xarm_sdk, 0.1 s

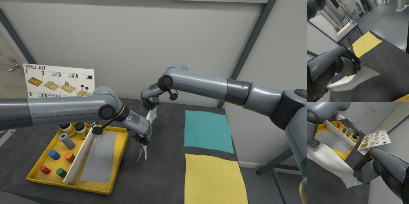R 595 -27 189, 1 1 -100, 23 97 1, 0, tips 17 38 122, 24 51 124, 6 47 124, -13 48 121. L 426 23 188, 0 0 -100, 22 97 0, 0, tips 18 -52 121, 25 -67 123, 6 -57 125, -14 -58 121. Base. Head -5 46. Camera 131 -6 704, 69 -6 -72, -8 -100 0
right.set_servo_cartesian([595.2, -27.2, 188.9, 179.4, 0.3, 166.7])
right.set_gripper_position(0)
right.move_thumb(17.4, 37.9, 121.5)
right.move_index(23.9, 51.1, 123.7)
right.move_middle(5.6, 46.8, 124.2)
right.move_ring(-12.6, 47.7, 121.0)
left.set_servo_cartesian([425.6, 22.7, 188.1, 180.0, 0.2, 167.1])
left.set_gripper_position(0)
left.move_thumb(17.8, -51.9, 120.7)
left.move_index(25.4, -67.1, 123.5)
left.move_middle(5.6, -56.6, 125.0)
left.move_ring(-13.6, -58.2, 120.6)
base.move(0.0, 0.0, 0.0)
head.move(-4.7, 45.9)

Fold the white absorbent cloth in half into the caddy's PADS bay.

right.set_servo_cartesian([576.2, -15.6, 183.7, 179.2, 0.3, 166.9])
right.move_thumb(20.5, 63.8, 109.5)
right.move_index(22.9, 35.4, 116.3)
right.move_middle(5.6, 38.1, 119.0)
right.move_ring(-13.0, 48.1, 121.0)
left.set_servo_cartesian([406.6, 33.3, 182.0, 180.0, 0.1, 167.0])
left.move_thumb(19.9, -69.0, 111.4)
left.move_index(24.3, -57.8, 120.7)
left.move_middle(5.6, -47.4, 120.8)
left.move_ring(-13.7, -58.2, 120.6)
head.move(-4.8, 45.9)
